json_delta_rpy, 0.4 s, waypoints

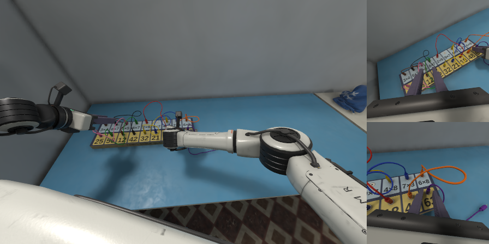R 554 100 54, 71 -6 -70, -9 -100 0, 30. L 414 418 206, 67 0 -74, -5 -100 -5, 29. Base. Head 14 48. Camera 146 19 588, 65 16 -74, 24 -97 0

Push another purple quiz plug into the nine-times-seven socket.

{"right": {"position": {"x": -64.0, "y": -11.0, "z": 89.2}, "rotation": {"roll": 2.3, "pitch": 1.5, "yaw": 2.1}}, "left": {"position": {"x": -4.6, "y": -99.0, "z": -16.7}, "rotation": {"roll": -21.2, "pitch": 5.2, "yaw": 11.8}}, "base": {"forward": 0.2, "left": 0.1, "turn_left": 0.0}}
